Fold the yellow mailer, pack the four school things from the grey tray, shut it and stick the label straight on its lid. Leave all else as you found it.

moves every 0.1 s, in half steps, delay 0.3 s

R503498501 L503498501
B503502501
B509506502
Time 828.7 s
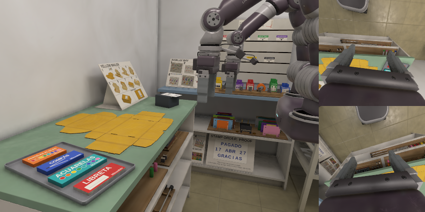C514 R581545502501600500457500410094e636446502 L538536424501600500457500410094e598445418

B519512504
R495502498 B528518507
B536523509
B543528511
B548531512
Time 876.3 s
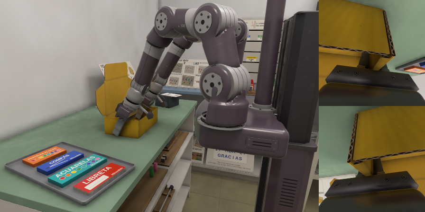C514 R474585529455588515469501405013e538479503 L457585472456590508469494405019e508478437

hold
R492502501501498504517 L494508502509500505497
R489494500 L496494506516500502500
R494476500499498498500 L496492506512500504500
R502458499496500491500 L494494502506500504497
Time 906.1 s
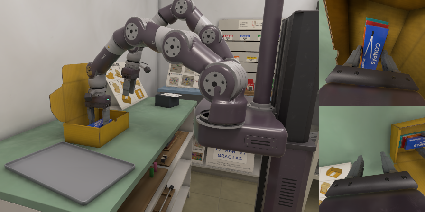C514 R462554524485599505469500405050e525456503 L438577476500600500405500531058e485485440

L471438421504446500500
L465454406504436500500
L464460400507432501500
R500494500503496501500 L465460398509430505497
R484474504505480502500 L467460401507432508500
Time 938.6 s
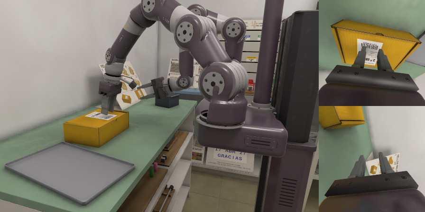C514 R476551520410531531470405510041e537465498 L446561475481598507464500407034e499464434

L469470396492524497500
L477474410493522499500
L483480436496516500500
L490488459497510499500
L496492480497504499500
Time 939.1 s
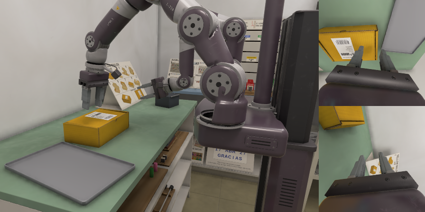C514 R477551519410531531470405510041e537465498 L438550445486599506442497418048e499455416

L500496494497500499503
L502498499498500501500
hold
hold
hold
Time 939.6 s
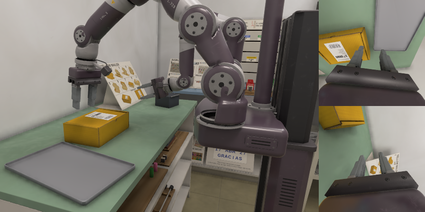C514 R477551519410531531470405510041e537465498 L436547437488599505437496422051e498455414

hold
hold
L501498502
hold
hold
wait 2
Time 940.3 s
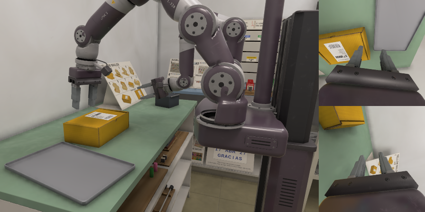C514 R477551519410531531470405510041e537465498 L436547438487599505437496423051e498455414

hold
hold
hold
hold
hold
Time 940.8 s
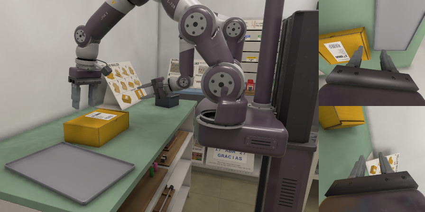C514 R477551519410531531470405510041e537465498 L436547438487599505437496422051e498455414

hold
hold
hold
hold
hold
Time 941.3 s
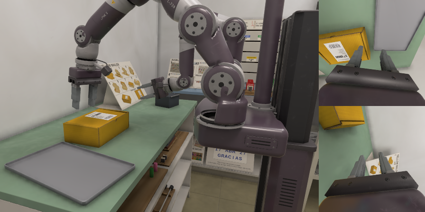C514 R477551519410531531470405510041e537465498 L436547438487599505437496422051e498455414

done
